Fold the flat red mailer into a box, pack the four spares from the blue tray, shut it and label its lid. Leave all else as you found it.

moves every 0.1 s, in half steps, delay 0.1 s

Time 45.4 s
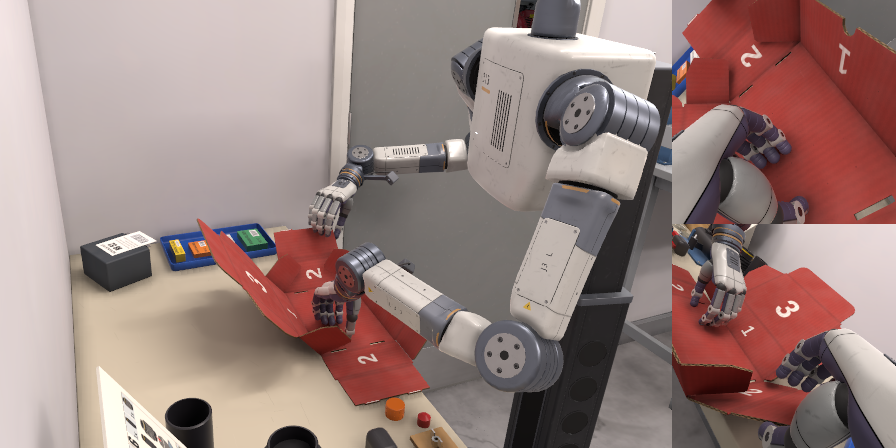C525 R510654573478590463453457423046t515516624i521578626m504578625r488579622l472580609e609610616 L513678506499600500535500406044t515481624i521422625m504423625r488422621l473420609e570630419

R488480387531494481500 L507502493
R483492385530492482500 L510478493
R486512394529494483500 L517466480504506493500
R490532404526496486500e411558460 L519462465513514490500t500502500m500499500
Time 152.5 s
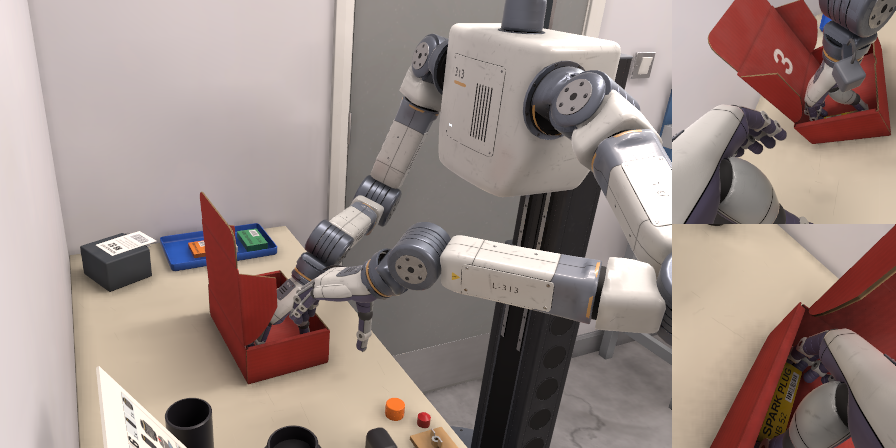C525 R484675481502600495410500456080t515500625i521596626m504596625r488591622l473592608e532634573 L507636444486598510581517444086t515504625i521403625m504403625r488402622l472402606e606587389

hold
Rt500505500i500497500m500497500
Rt500499500i500499500m500499500
Rt500498500i500502500m500502500r500502500l500502499
Rt500497500i500505500m500505500r500505500l500504498
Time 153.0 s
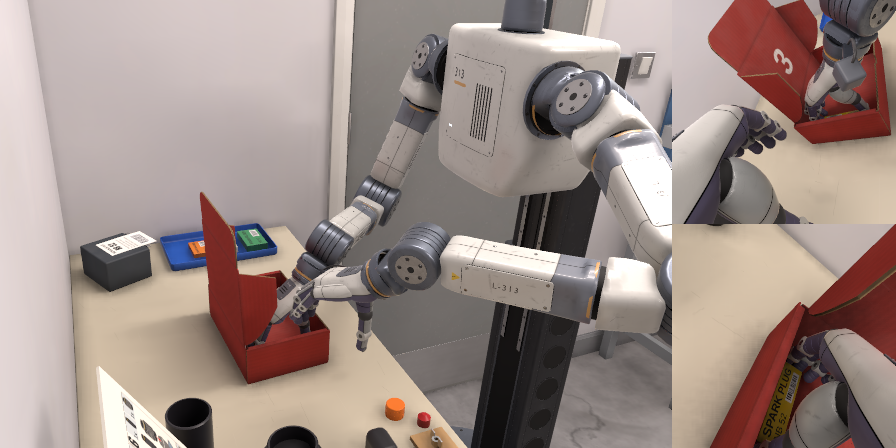C525 R484675481502600495410500456083t515498625i521596626m504596625r488591622l473592608e532634573 L507636444486598510581517444086t515504625i521403625m504403625r488402622l472402606e606587389

Rt500497500m500505500r500505500l500505498
Rt500496500i500501500m500504500r500507500l499506497
Rt500497500i500501500r500507500l499509496
Rt500498500
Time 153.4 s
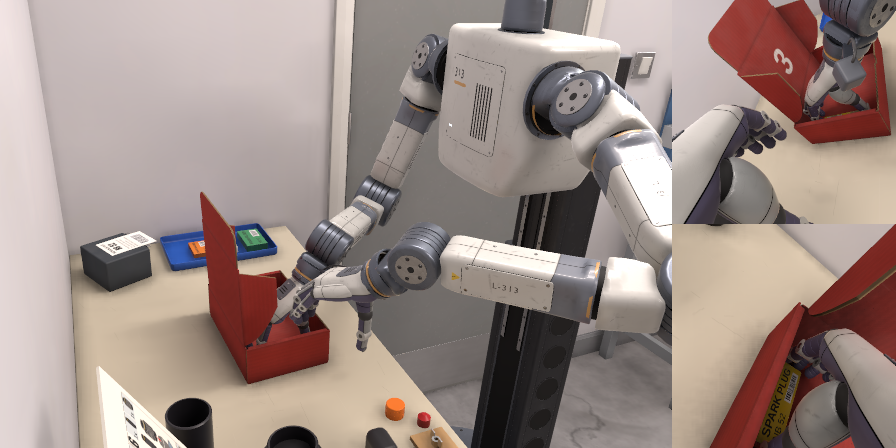C525 R484675481502600495410500456093t515493625i521601626m504602626r488600622l473597606e532634573 L507636444486598510581517444086t515504625i521403625m504403625r488402622l472402606e606587389

R500484500t500499500
R500454500499500501500t500499500i500501500
R503418503496500507500
R508394506493500515500
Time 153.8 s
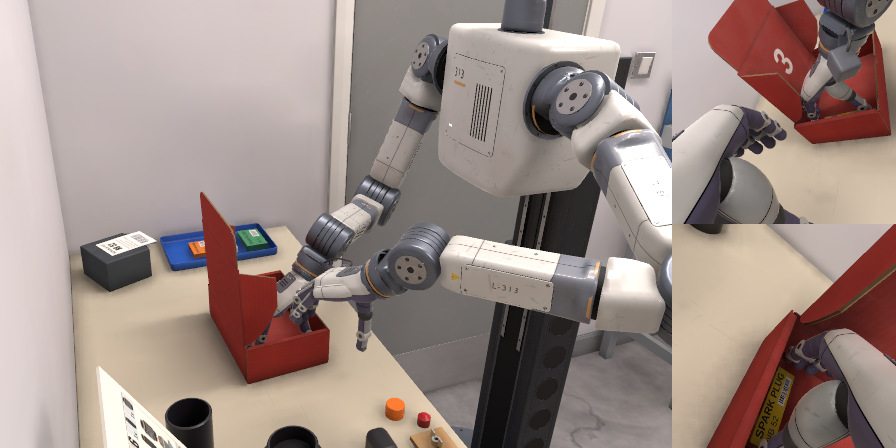C525 R484670481501600495410499457095t515492624i521601626m504602626r488602622l472602604e532634573 L507636444486598510581517444086t515504625i521403625m504403625r488402622l472402606e606587389

R512398530493506521500e501498527
R515424570495514521500
R513458608498522521500
R509482630500526520500
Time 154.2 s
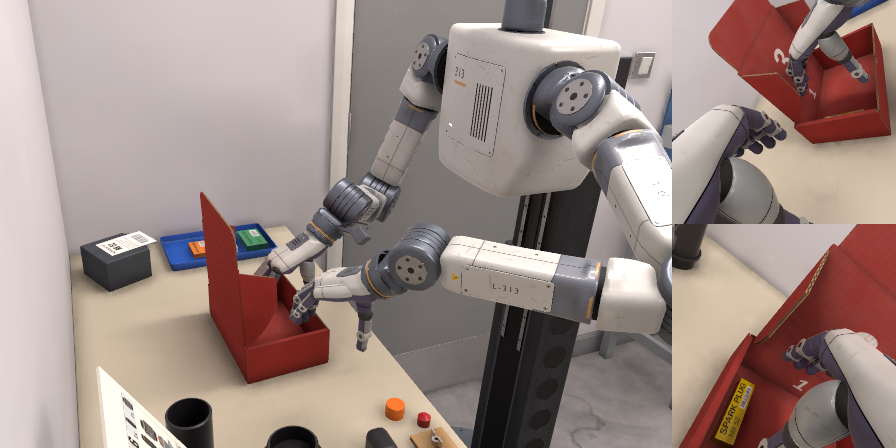C525 R486651492486599491408484464095t515491624i521602625m504602626r488602622l472602604e535634583 L507636444486598510581518445086t515504625i521403625m504403625r488402622l472402606e606587389

R501496636501530518500e546492608
R487500636503534514500e540484598
R468500631503540511500e531480581
R450502627501544507500e525482560
